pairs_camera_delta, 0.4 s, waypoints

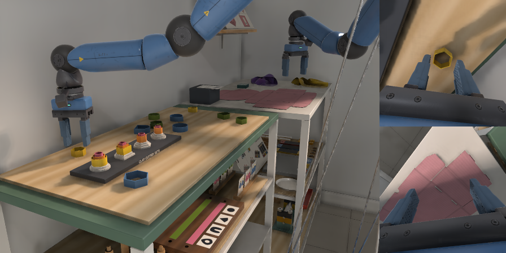R 462 -238 1438, 2 96 28, -89 15 -43, 94. L -313 40 907, 3 96 28, -99 0 11, 44. Base. Camera 335, -2 -96 -28

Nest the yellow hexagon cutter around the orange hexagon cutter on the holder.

R: position x=+0 y=+0 z=+0 | L: position x=+2 y=+23 z=+6 rotation rx=+0.1 ry=-0.1 rz=+0.3 | base forward=+0 left=+0 turn_left=+0.0
